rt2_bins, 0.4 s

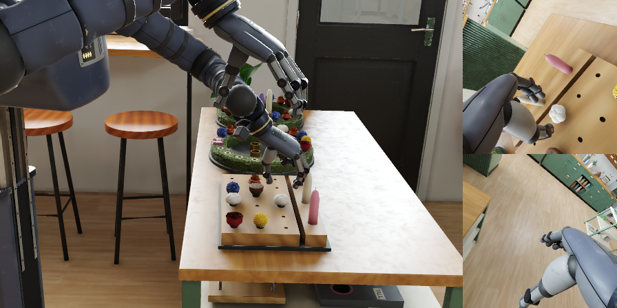R 501 -268 410, 0 0 -100, 100 0 0, 96, tips 15 -12 123, 21 106 124, 4 106 125, -13 107 122, -28 104 102. L 515 172 108, 0 21 -98, -100 0 0, 47, tips 15 -16 125, 24 -78 125, 6 -78 126, -10 -40 66, -21 -40 59. Base. Camera 603 -1109 640, -15 93 -34, 98 18 3

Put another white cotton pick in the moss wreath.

0 128 128 128 128 128 128 0 128 128 128 128 128 128 128 128 128 128 128 128 128 128 128 127 128 126 129 128 126 132 128 128 128 128 128 128 128 128 128 128 128 128 128 128 128 128 128 128
